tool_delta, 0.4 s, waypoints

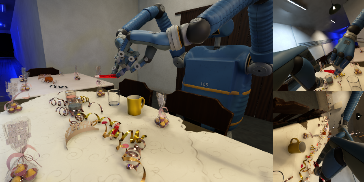R -108 119 835, -46 74 -49, 69 -5 -72, 4, tips 26 54 198, 29 95 200, 11 71 102, -19 68 90. L -38 57 705, -52 77 37, 80 59 -10, 15, tips 27 -46 198, 28 -104 200, 11 -70 120, -19 -65 107. Camera 340, 0 25 97, 100 0 0

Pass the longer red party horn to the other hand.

R509515483478501472496t502511497i501489497m500501499r500500500 L509493510501501507500t500500501i500499500m500500500r500500500
